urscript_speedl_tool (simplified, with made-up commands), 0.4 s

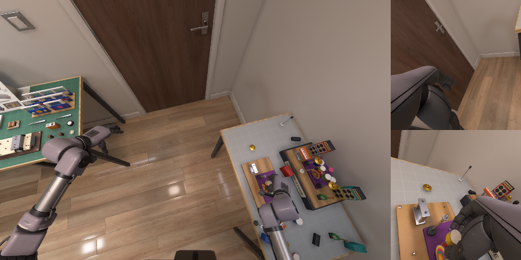R 381 811 20, 0 100 0, 57 0 82, 30, tips 15 23 125, 22 68 126, 5 68 125, -12 42 57, -28 39 52. L -392 677 204, 0 100 0, -38 0 -93, 96, tips 15 12 123, 26 -105 124, 5 -106 125, -16 -106 122, -40 -102 103. Base. Head 0 69. Camera 1707, 0 93 36, 100 0 0

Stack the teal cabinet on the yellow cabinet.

right: speedl(in_tool([0.000, 0.000, -0.050, 0.00, 0.00, 0.00]), a=5)
right: rq_move(150)
right: set_thumb([0.000, -0.004, 0.002])
right: set_index([-0.001, 0.008, 0.001])
right: set_middle([0.000, 0.007, 0.003])
right: set_ring([0.001, -0.003, 0.014])
right: set_little([0.001, -0.003, 0.012])
left: speedl(in_tool([0.000, 0.000, 0.000, 0.00, 0.00, 0.00]), a=5)
left: rq_move(0)
left: set_thumb([0.000, 0.000, 0.000])
left: set_index([0.000, 0.000, 0.000])
left: set_middle([0.000, 0.000, 0.000])
left: set_ring([0.000, 0.000, 0.000])
left: set_little([0.000, 0.000, 0.000])
set_base([0.000, 0.000, 0.000])
set_head([0.00, 0.00])
